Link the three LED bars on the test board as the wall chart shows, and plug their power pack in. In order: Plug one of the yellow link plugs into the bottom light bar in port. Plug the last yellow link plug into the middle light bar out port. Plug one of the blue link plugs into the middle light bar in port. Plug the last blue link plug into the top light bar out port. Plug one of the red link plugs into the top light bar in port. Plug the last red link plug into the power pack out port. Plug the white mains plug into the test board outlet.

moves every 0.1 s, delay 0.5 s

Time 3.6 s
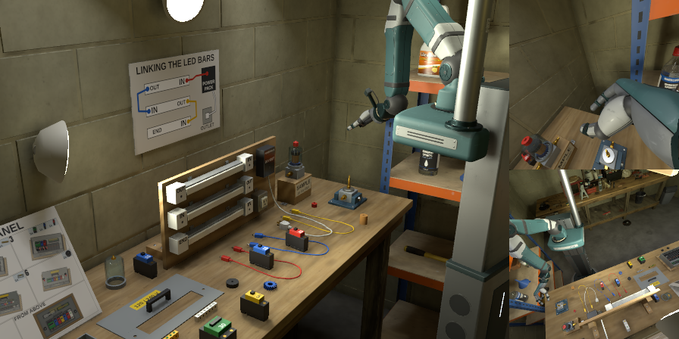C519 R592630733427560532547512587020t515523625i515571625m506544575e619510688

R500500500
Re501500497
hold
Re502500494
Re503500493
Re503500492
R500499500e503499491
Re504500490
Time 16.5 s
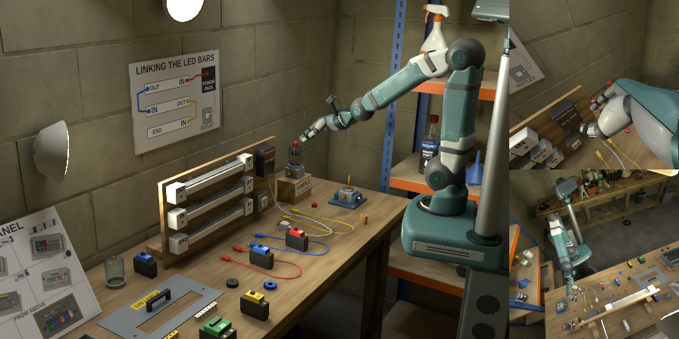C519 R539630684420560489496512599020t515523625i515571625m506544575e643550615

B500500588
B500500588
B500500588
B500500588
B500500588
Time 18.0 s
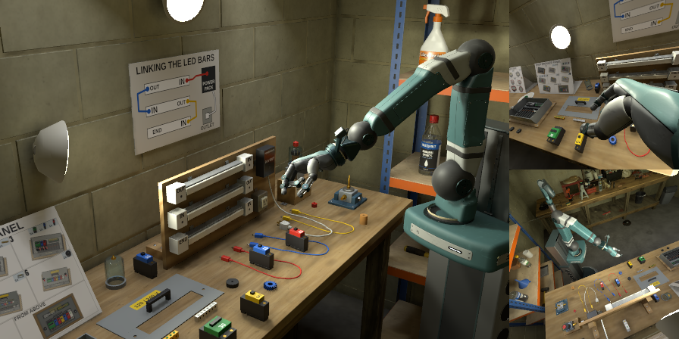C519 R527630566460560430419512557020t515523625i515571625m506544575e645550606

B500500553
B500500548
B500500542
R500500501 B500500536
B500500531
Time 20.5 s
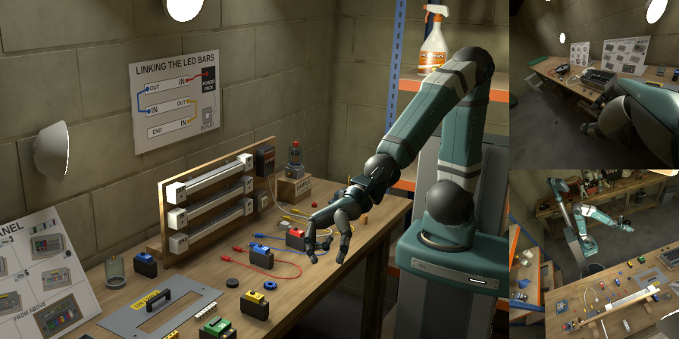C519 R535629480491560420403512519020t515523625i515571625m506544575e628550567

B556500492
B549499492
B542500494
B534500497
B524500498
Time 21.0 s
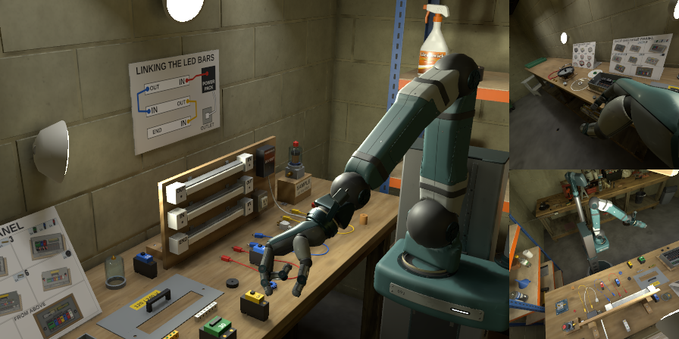C519 R512630451489560420403512522020t515523625i515571625m506544575e608550536

B514500497
B505500497
B500500492
B499500482
B500500469
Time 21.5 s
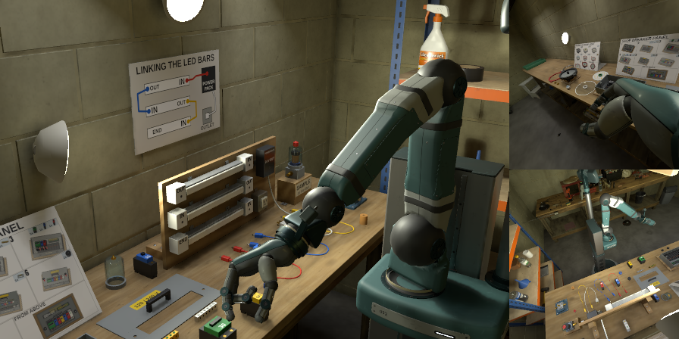C519 R497630434487560421404512524020t515523625i515571625m506544575e594550516

R499500500 B500500457
B500500447
B500500439
R499500501500500500500 B500500432
B500500426
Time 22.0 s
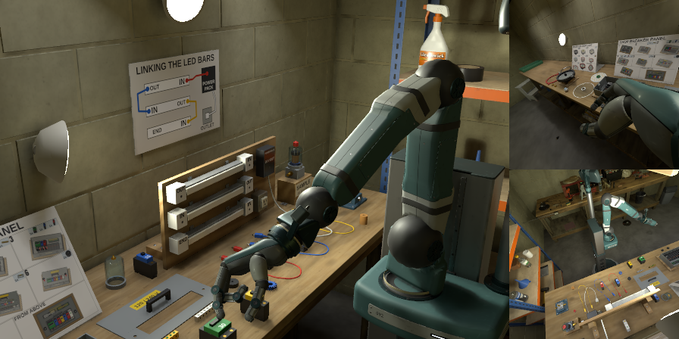C519 R493629437484560421405512528020t515523625i515571625m506544575e591550513

B500500422
B500500420
B500500420
B500500422
B500500425
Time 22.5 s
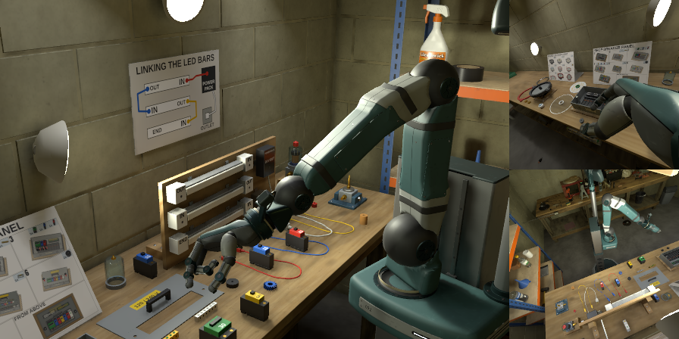C519 R476629462468560427413512548020t515523625i515571625m506544575e589550514

B500500431
B500500437
B500500446
B500500455
R501500500 B500500466
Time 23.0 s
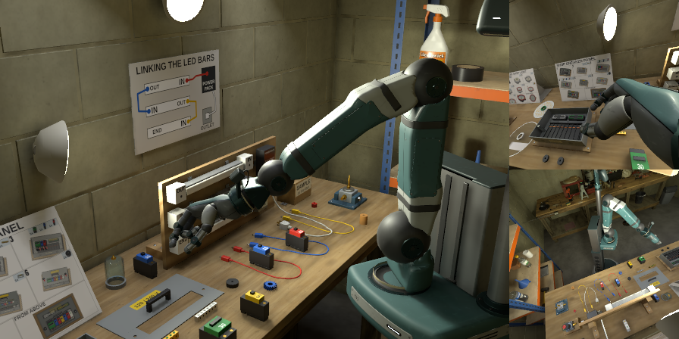C519 R464629499448560439430512571020t515523625i515571625m506544575e587550517

B500500478
R500500499 B500500490
hold
hold
hold
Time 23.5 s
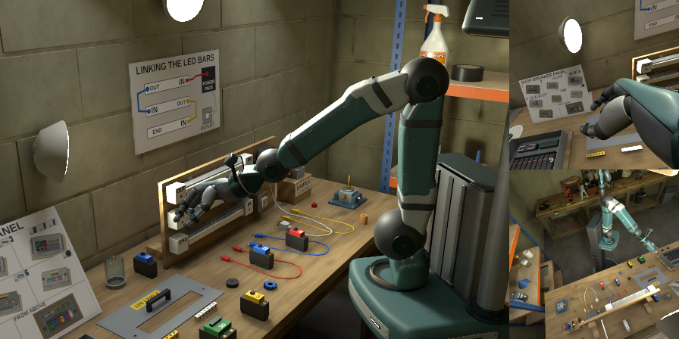C519 R462629527437560451446512584020t515523625i515571625m506544575e586550519

R499503510500502500500i500501500
R499507522500505500500
R498510533501507500500
R497513542501509500500
R497515551501511500500
R499517558501512500500
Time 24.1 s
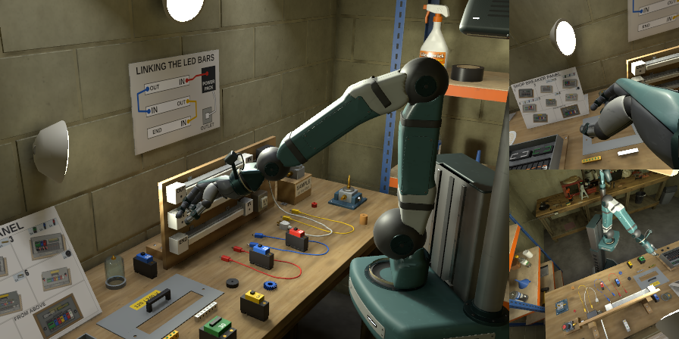C519 R462630530435560452449512585020t515523625i515571625m506544575e586550520

R503518562502513500500
R507518563502513500500
R511518562502513500500
R514518562502513500500
R518517561502513500500
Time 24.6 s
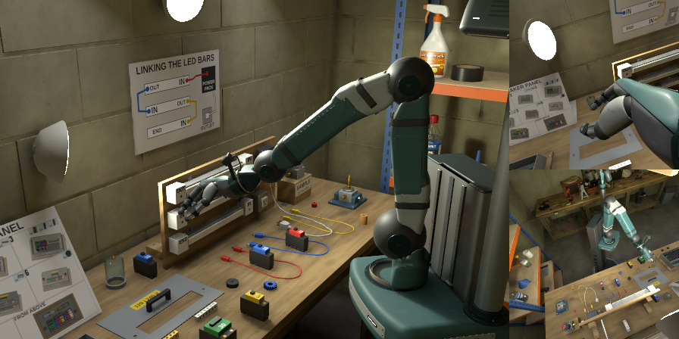C519 R460635548430560462460511591021t515522625i515572625m506544575e578550522

R522517560502513500500
R526517558502513500500
R528517557501513500500
R530516557501512500500
R530516556502512499500
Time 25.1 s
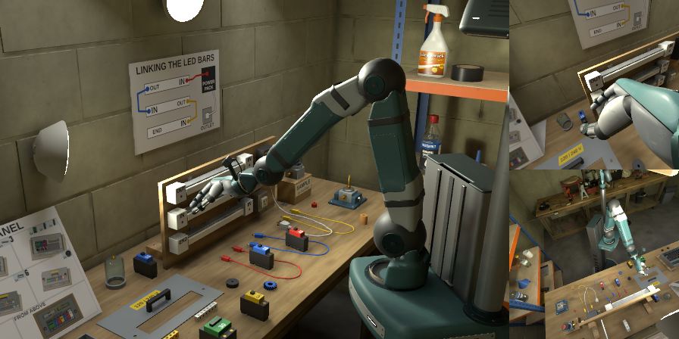C519 R463645579423561480481509598021t515522625i515572625m506544575e566552530

R530516556502511499500
R530516556501511499500
R530516557501511500500
R531516557502511500500
R532516555502510499500
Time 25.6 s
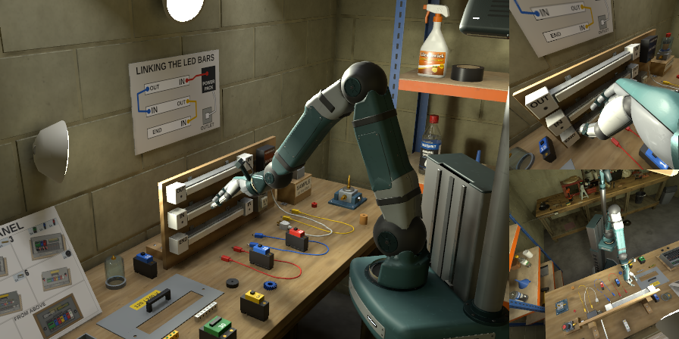C519 R475654609421561498503507600021t515522625i515572625m506544575e560556541

R534516553501510499500
R538516551501510499500
R541516550501510499500
R543515547501510500500
R545515544501510500500
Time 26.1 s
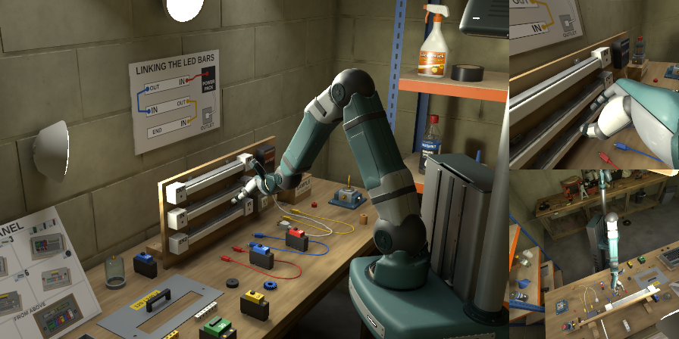C519 R490662638422561515522505597021t515522625i515572625m506544575e557562556

R548514541501510499500
R551514539501510499500
R552514537501510499500
R553515535501509499500
R552516533501509499500
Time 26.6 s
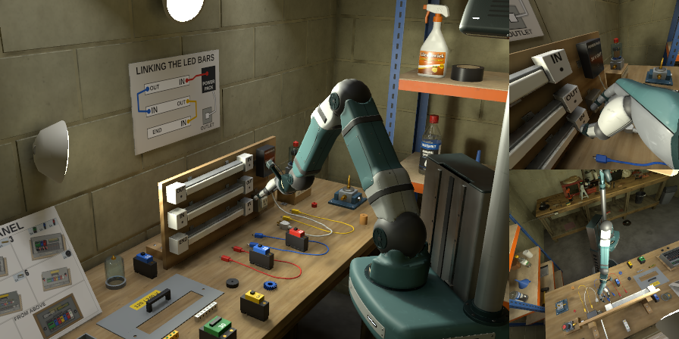C519 R509671664427562529539503592021t515522625i515572625m506544575e560571571

R548519531501508499500
R536525527501506499500
R524529521501504500500
R511527513
R504522506
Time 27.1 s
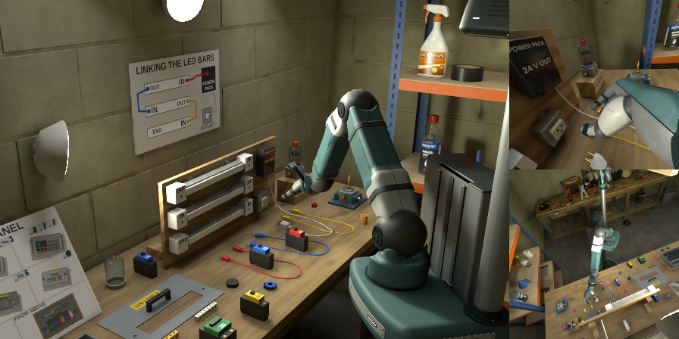C519 R534678685434563542554502584021t515522625i515572625m506544575e567580583

R501512502
hold
hold
hold
R500500500
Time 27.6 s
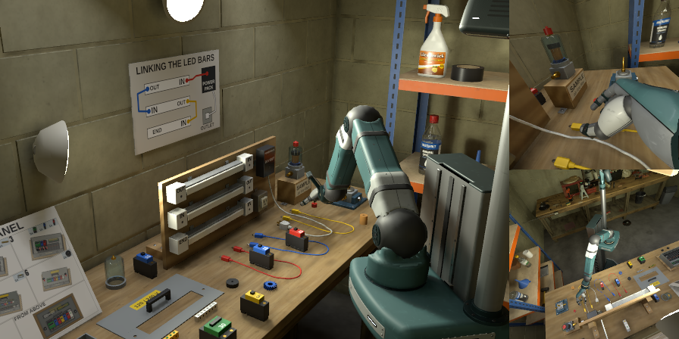C519 R549691698439563548562500578021t515522625i515572625m506544575e573592593

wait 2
R495505504500499500500t501505500i500495500
R490511509
R487514511500498500500t500502500i500499500
R487514511t501511498i501490498m500500498
R488513510500498500500t500502499i500498499m500500499
R490511508t501509498i501491498m500500498
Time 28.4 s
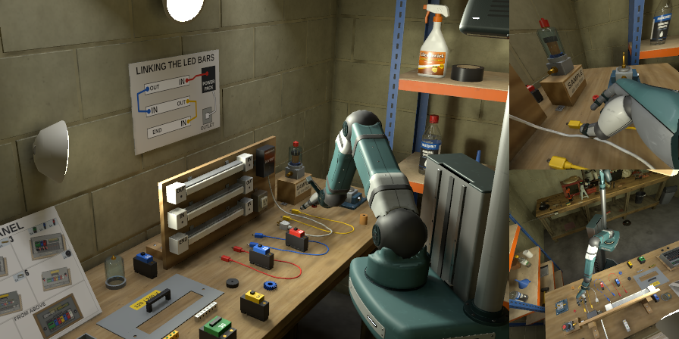C519 R550694698439563548562500578021t515522625i515572625m506544575e573595595

R495506505t499496501i499503501m500500501
hold
hold
hold
Rt500506500i500495500
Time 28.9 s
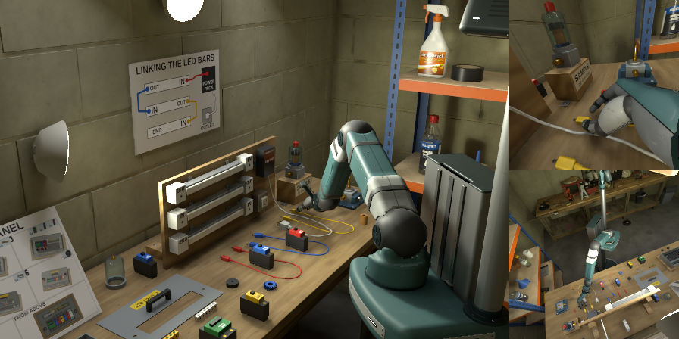C519 R543701703438563547560500580007t516532624i516563624m506544573e570603598

Ri500495500
Rt500506500i500495500
Rt500505500i501495500
Rt500501500
Rt500506498i501494498m500500499
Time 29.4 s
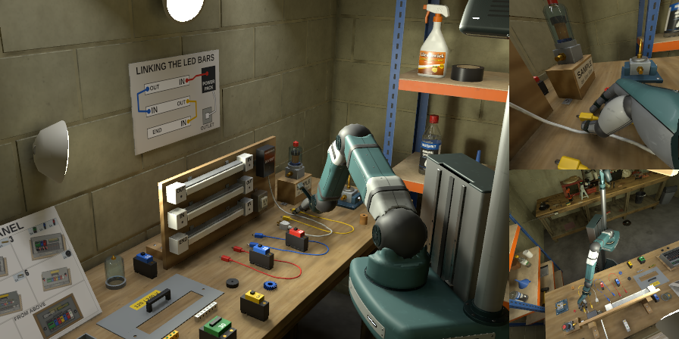C519 R542703705437563546559500580012t515528625i515566625m506544574e569605599

Rt501513495i502488495m500500497
Rt502518493i503484493
Ri502485494m500500497
Ri502484494m500500497
Rm500500497
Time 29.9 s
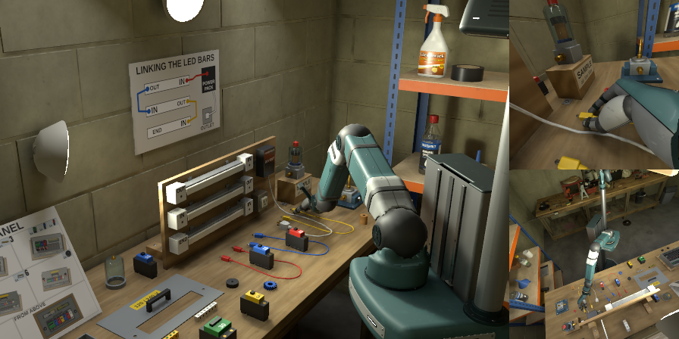C519 R542702705437563546560500580003t515534625i516560626m506544574e569605599

Rm500500497
hold
R500498500m500500497
R502489499
R504479497m500500497
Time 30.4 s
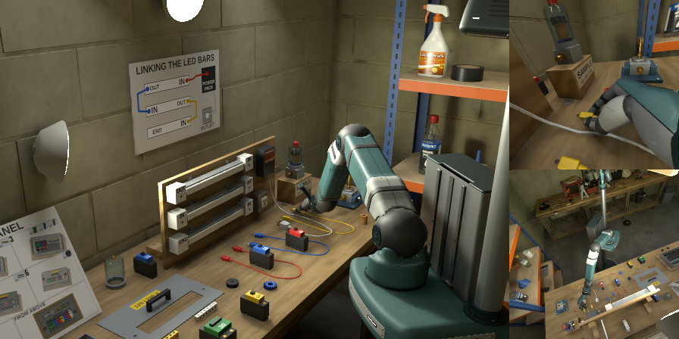C519 R542702705437563546560500580001t515536624i516559625m506544570e569605599

R508468494501501500500
R511461493501502501500m500501498
R514458491503503502500
R517458490504503503500
R518459489505504503500
R519459488505504503500
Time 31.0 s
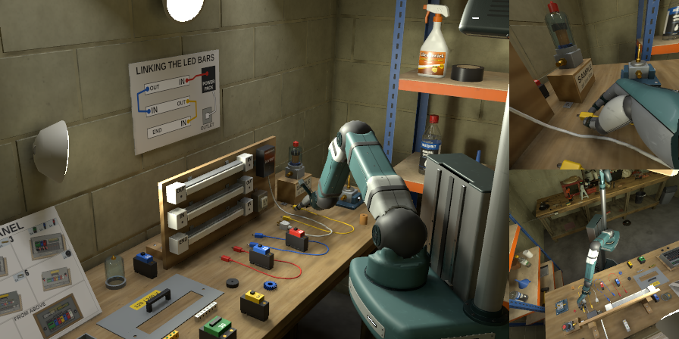C519 R543698704438563547560500580001t515536624i516559625m507544565e570602598

R519459487504504503500
R519460486504504503500
R519460485504504502500
R519461484504504502500
R520461483504504502500
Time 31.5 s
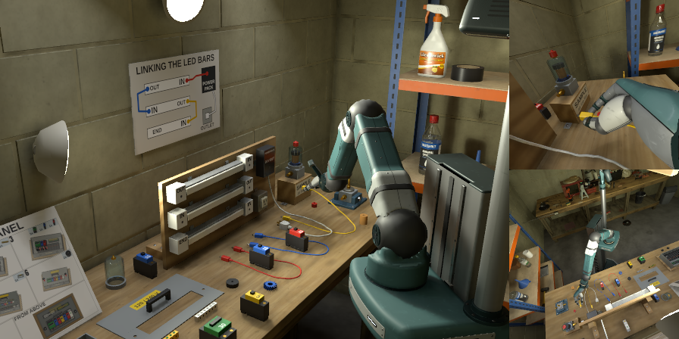C519 R551677700438557554564498577001t515536624i516559625m507545563e574585589

R520462482504504502500
R520462481504504502500
R519462481503504502500
R518461481503504502500
R516460482503503502500
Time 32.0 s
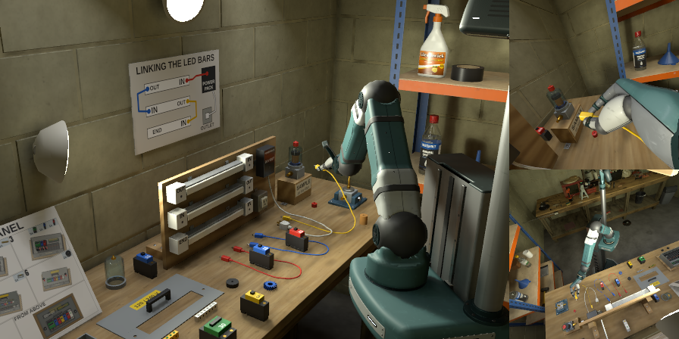C519 R561655692440550562570495572001t515536624i516559625m507545563e579571576

R514459483503503501500
R512459484503503501500
R509459485503502502500
R507458487503502502500
R506458488503501501500
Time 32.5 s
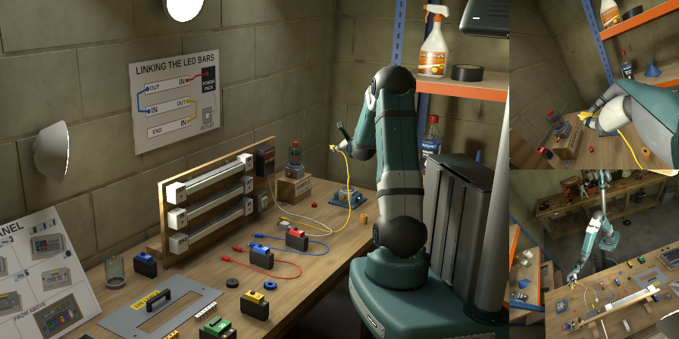C519 R572634683443543570575493566001t515536624i516559625m507545563e582559559

R504458489503501501500
R502459489503501501500
R501460490503501501500
R501462491503501501500
R501464492502501501500
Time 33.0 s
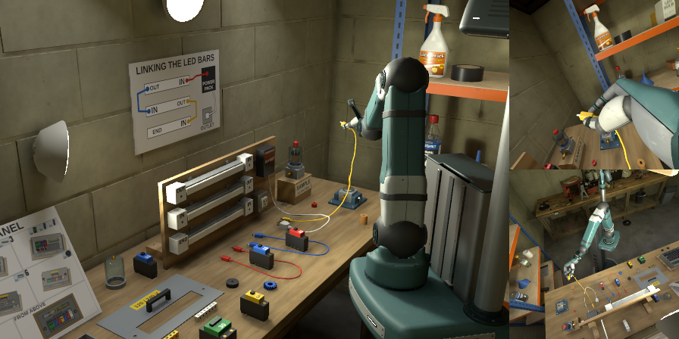C519 R578612674445537575578492562001t515536624i516559625m507545563e583553541

R501471493502500501500
R501478495
R500489497
R500496499500500500500
hold
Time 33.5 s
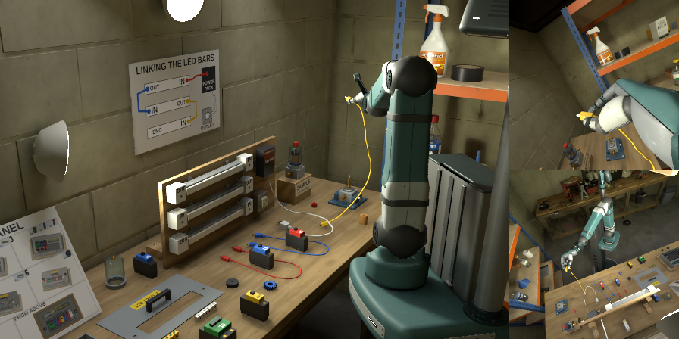C519 R579590669445532577579490560001t515536624i516559625m507545563e583550527

hold
hold
hold
hold
hold
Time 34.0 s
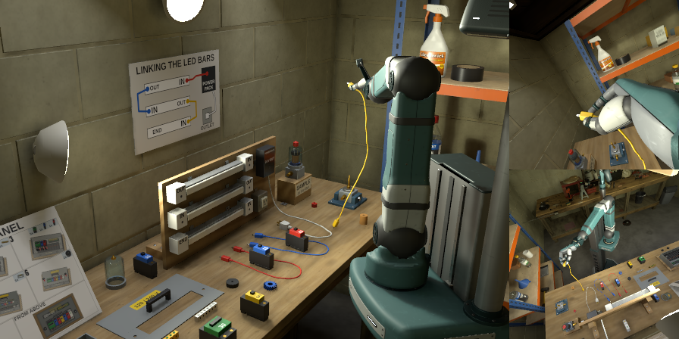C519 R580581667445530578580490560001t515536624i516559625m507545563e582550522

hold
hold
hold
hold
Rt503516495m500500499
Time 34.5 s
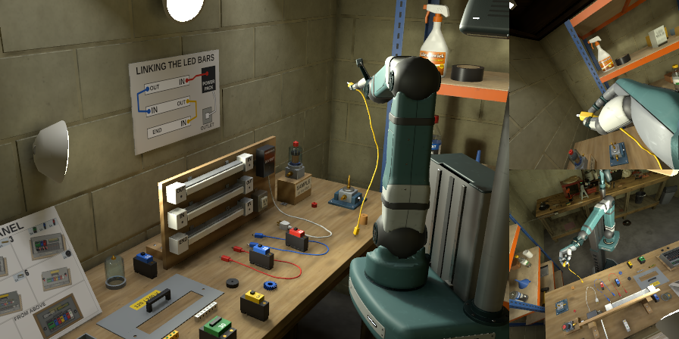C519 R580581667445530578580490560001t515536624i516559625m507545563e582550522

R499497500
R497488500
R494477499500499500500
R488467497500498500500
R480464493499496500500
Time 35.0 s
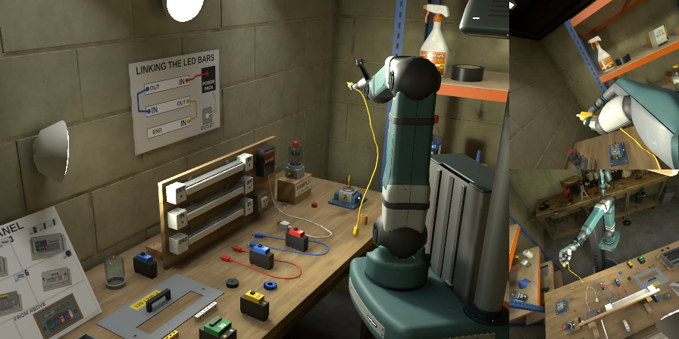C519 R580581667445530578580490560001t515536624i516559625m507545563e582550522

R469469485495494500500
R461475479490492500500
R457479476487491499500
R456481476486490499500
R455483476486490498500
